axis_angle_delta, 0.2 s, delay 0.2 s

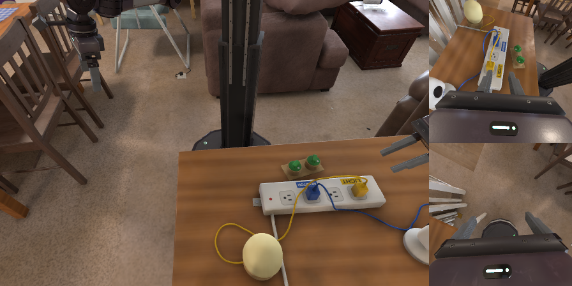R 327 -351 985, 19 -17 -97, -64 -77 0, 110. L 359 465 890, 26 -72 -64, -91 -40 8, 36. Base. Camera 798 171 1382, -61 -21 -77, -27 96 -5

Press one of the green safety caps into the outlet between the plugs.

right position: 0.0 0.0 0.0
left position: -3.6 -4.5 2.6; rotation: 0.52 0.68 0.51 26.3
base: 0.0 0.0 0.0
